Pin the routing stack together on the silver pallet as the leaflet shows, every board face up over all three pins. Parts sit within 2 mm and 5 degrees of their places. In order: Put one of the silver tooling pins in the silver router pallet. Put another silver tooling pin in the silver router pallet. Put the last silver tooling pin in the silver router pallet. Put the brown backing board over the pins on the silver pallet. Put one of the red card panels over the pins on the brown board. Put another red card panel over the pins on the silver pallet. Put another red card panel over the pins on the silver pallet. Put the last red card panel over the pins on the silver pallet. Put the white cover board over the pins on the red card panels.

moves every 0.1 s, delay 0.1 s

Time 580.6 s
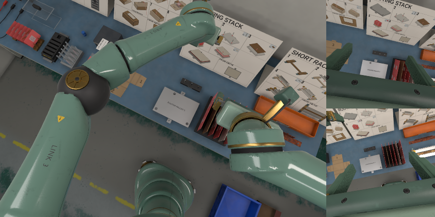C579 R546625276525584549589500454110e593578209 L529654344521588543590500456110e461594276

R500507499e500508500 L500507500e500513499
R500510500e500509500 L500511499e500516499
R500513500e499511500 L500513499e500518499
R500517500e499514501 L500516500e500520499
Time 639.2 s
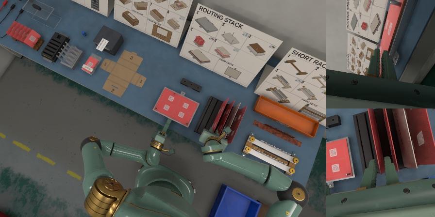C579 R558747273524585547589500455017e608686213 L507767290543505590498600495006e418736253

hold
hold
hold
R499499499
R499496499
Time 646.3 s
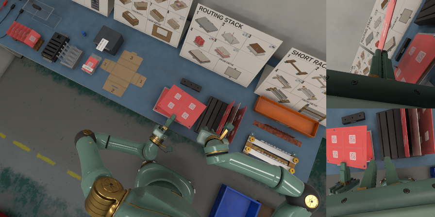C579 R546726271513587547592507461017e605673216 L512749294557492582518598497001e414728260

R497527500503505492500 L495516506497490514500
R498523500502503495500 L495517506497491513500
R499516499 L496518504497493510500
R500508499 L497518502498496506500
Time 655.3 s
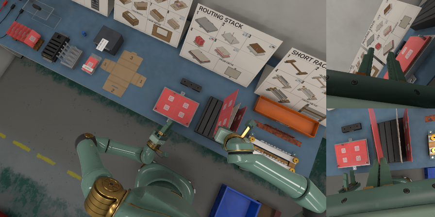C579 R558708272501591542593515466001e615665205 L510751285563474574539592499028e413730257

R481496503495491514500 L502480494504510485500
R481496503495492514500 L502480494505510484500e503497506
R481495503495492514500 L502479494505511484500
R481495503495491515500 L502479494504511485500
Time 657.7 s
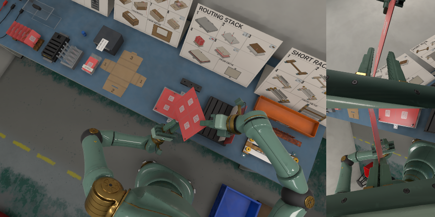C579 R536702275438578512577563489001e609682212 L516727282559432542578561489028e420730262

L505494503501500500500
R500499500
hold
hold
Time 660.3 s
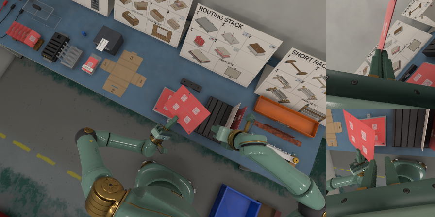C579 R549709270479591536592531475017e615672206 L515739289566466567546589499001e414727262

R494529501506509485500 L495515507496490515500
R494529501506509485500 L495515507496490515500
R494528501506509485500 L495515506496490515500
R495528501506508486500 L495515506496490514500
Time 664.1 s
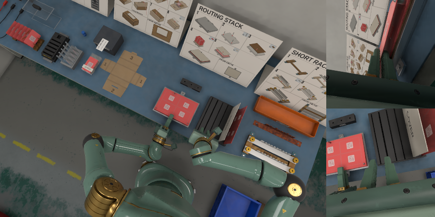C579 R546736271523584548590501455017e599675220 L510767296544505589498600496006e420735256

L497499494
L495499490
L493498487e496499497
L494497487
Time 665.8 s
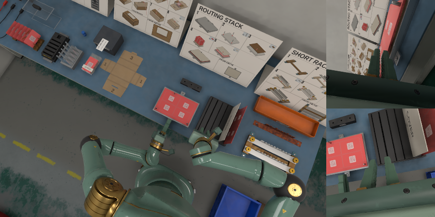C579 R546736271523584548590501455017e599675220 L507766290545505589498600496006e418735254

R514500493
R526499487
R536499482499500500500
R543500479
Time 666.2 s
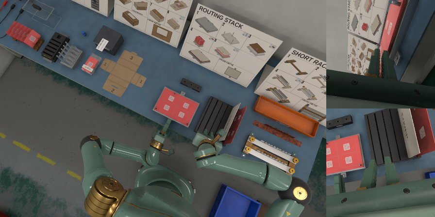C579 R553736268523584549590501456017e608675213 L507766290545505589498600496006e418735254

R545500479498500500500
R542501481
R535501484499501501500
R525502489
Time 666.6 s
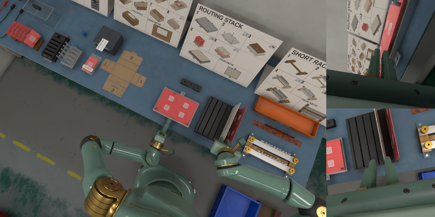C579 R571736259523585547590501456017e622676198 L507766290545505589498600496006e418735254

R515501493499500500500
R507501497
R502500499
hold
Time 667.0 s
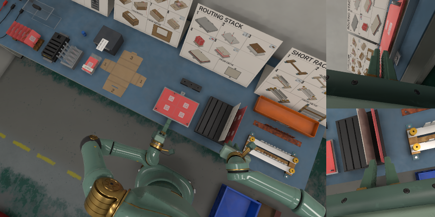C579 R576737257522586546590501456017e625676193 L507766290545505589498600496006e418735254

hold
R500503502
R502507504
R503513506
R505517509
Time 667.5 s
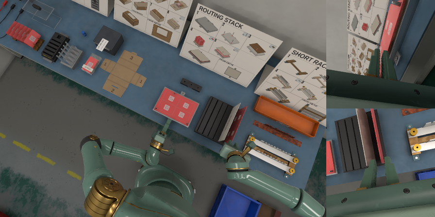C579 R577739258522586546590501455017e624678194 L507766290544505589498600496006e418735254

R505518510
R504516509
R503511505
R502506503
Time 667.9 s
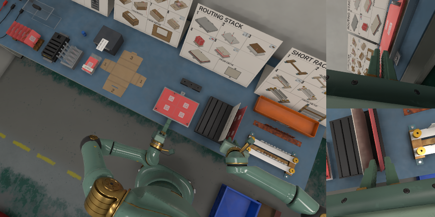C579 R579746262522586546589501455017e624683195 L507766290544505589498600496006e418735254

hold
R499501500
hold
R500500500500500500483
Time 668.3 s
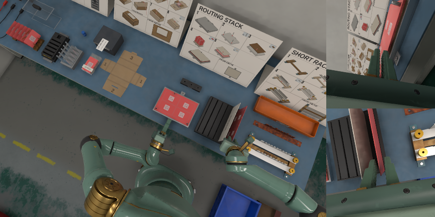C579 R579747262522586546590501455017e623684195 L507766290545505589498600496006e418735254

R500499500
hold
hold
R501497499
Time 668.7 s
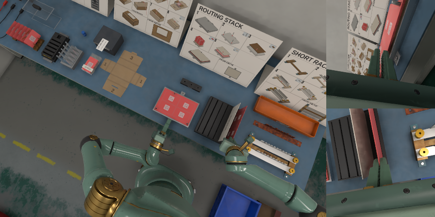C579 R579747263522586546590501455001e623684195 L507766290544505589498600496006e418735254

R501494499
R501486499
R501476499
R501464500 L500498499500500499500
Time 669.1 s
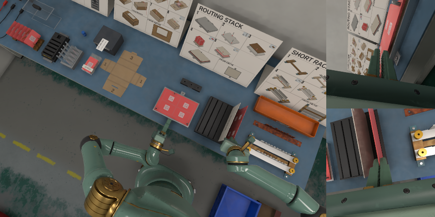C579 R579742262521586546590502456001e624680194 L507766290544505589498600496006e418735254

R501455500 L501496498501501497500
R499449500 L502492497502504494522
R499447500 L502487496502507490500
R497449501500499501500 L503483496503509487500
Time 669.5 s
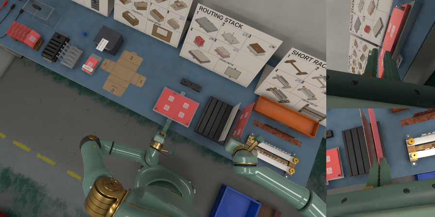C579 R579722262522586546590501456001e624668193 L508763289549499587507600497028e416734255

R494455502499498503500 L504481495504510485500
R489466504498496506500 L504480494504510485500
R482477506496494509500 L503479494504510485500
R476486507495493512500 L503480494504511484500
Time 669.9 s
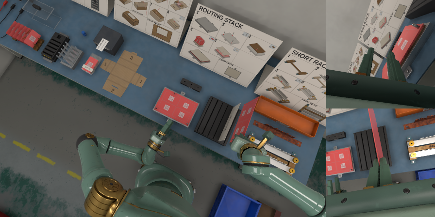C579 R575708264512589544592507460001e623660192 L509755287559483579528596500028e414731256

R472491508495492514500 L503480494504511484500
R471493508495491514500 L503480494504510485500
R472494508495491514500 L502479494504510485500
R472495508495491515500 L502479494504510484500
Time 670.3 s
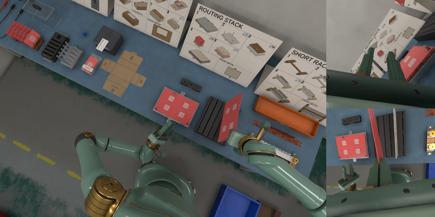C579 R563704268489592537593523471001e620663197 L511747284565465568548587499028e413730258

R472496507495492515500 L502479494504510484500
R471497507495492514500 L502479493504510485500
R471497507495491514500 L501480493504511485500e506499506
R471498507495491515500 L501480494504510485500
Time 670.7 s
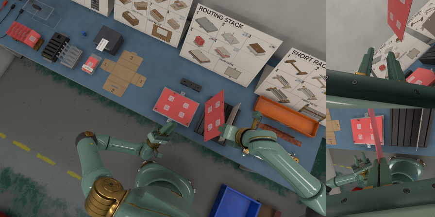C579 R551703271465590526589540480001e617668203 L511738281564447556566575494028e415729259

R472498507495491515500 L501481494504509485500
R473498506495492514500 L501484495503508488500
R475497506496492513500 L500488496503506491500
R479497505496494511500 L500493498502503495500
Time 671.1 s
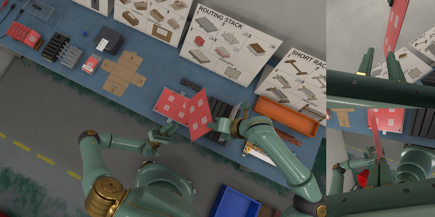C579 R540702274445582514581557487001e612675210 L512732280560434546577562489028e417730260

R485498503497496508500 L500497499
R491499501499498505500
L500499499500500500500
hold
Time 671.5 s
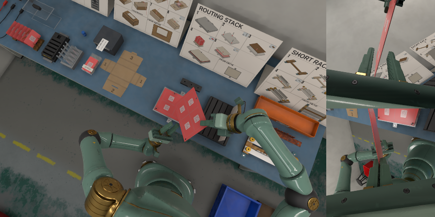C579 R536702275438578509577563489001e609677212 L512731279559433545578561488028e417730260

hold
hold
L501498501
L504496502501501500500
L508494504502501500500
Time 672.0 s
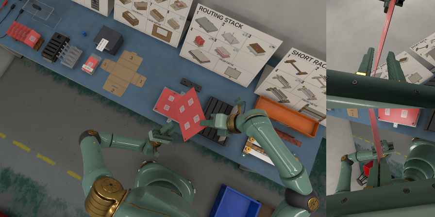C579 R536702275438578510577563488001e609677212 L512730280559433544578561488028e418730261

L510492506502501500500
L510490507
L509490506501501500500
L506493503
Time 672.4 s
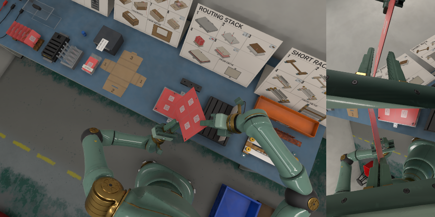C579 R536702275438578510577563488001e609677212 L517727283560432542578561489028e420730263

L504495502
hold
hold
hold
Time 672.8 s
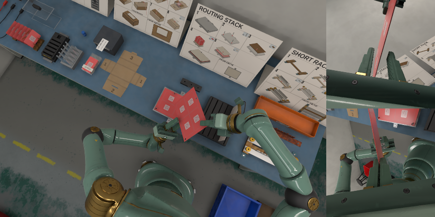C579 R536702275438578510577563488001e609677212 L518726283560432542578561489028e421729263

L499500499500500500472
hold
hold
hold
R500500500500499500516
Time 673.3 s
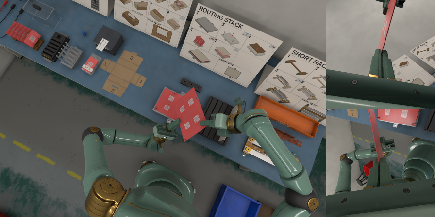C579 R536702275438578510577563488001e609677212 L518726283560432542578561489001e421729263

hold
hold
L500499500
R502496499
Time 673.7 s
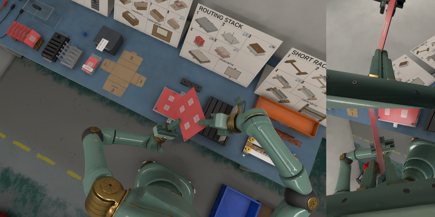C579 R536702275438578509577563489017e609677212 L518726283560432542578561488001e421729263

R506492498
R511487497500501499500 L500501500500499502500
R517485496501502497500e508485492 L500505501499497505500
R519488494503504494500e511483488 L499508503498494508500
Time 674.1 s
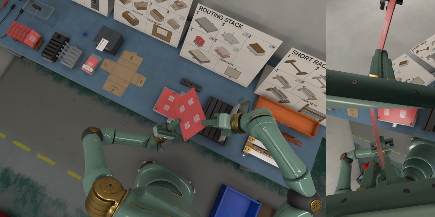C579 R540697274439579510578561488017e611674210 L518727284561434543576564490001e420729263

R519497493505506490500 L498512505497492511500
R518505492505508488500 L497514506496491513500
R516511492506509486500 L496515507496490514500
R513515494506509485500 L497515507496490515500
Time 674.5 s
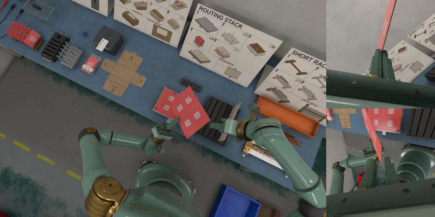C579 R548699271455586522585549483017e616669204 L517733286566448555564576495001e417727262

R508518495506509484500 L497516507496490515500
R503522497506509485500 L496516507496490515500
R498526500506509485500 L496515507496490515500
R495528501506509485500 L496515507496490514500
